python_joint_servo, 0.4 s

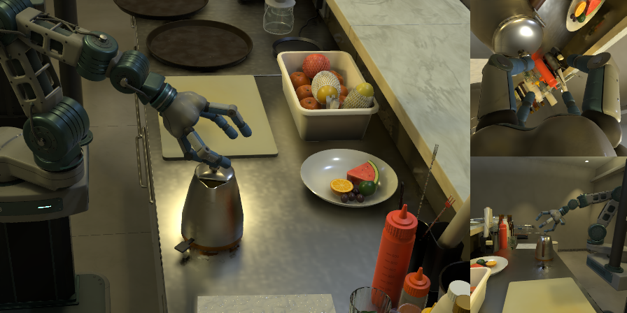R joints -55 -6 -30 141 -10 16 -5, 286 498 247, 22 77 -60, 16 58 80, 85, tips 0 -48 157, 57 0 157, 0 56 157, -56 0 157. Torso joints 536. Camera 1668 256 1169, -82 15 -56, 15 99 5
arm.servo_j([-0.961, -0.108, -0.524, 2.466, -0.182, 0.279, -0.089])
arm.gripper.move(0.085)
arm.move_thumb(0.000, -0.048, 0.157)
arm.move_index(0.057, 0.000, 0.157)
arm.move_middle(0.000, 0.056, 0.157)
arm.move_ring(-0.056, 0.000, 0.157)
torso.move(0.536)

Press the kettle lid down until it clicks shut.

arm.servo_j([-0.953, -0.113, -0.564, 2.391, -0.193, 0.399, -0.064])
arm.gripper.move(0.127)
arm.move_thumb(0.000, -0.090, 0.153)
arm.move_index(0.056, 0.000, 0.157)
torso.move(0.535)
